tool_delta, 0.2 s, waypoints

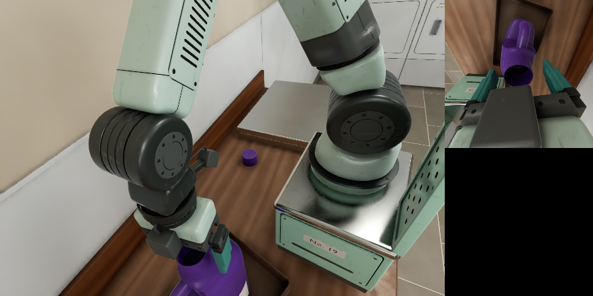R -99 358 175, 0 100 0, -94 -1 34, 94. Camera 629, -10 64 76, 99 15 0

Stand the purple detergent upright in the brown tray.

R499500496
